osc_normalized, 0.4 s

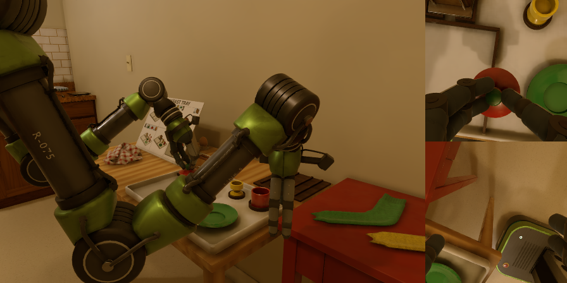R 462 -420 912, 0 0 -100, -89 -46 0, 106, tips 0 -62 145, 12 61 147, -12 61 146. L 550 -49 902, 29 2 -96, -5 -100 -4, 8, tips 0 13 146, 12 -10 147, -12 -13 147. Base. Camera -1 -675 1201, 70 66 -27, 68 -73 -2

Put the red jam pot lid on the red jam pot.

[-0.001, -0.003, -0.001, 0.000, 0.000, 0.000, -0.69, 0.000, 0.000, 0.000, 0.000, 0.000, 0.000, 0.000, 0.000, 0.000, 0.106, -0.139, -0.012, 0.000, 0.000, 0.000, 1.00, 0.000, 0.000, 0.000, 0.000, 0.000, 0.000, 0.000, 0.000, 0.000, 0.000, 0.000, 0.000]
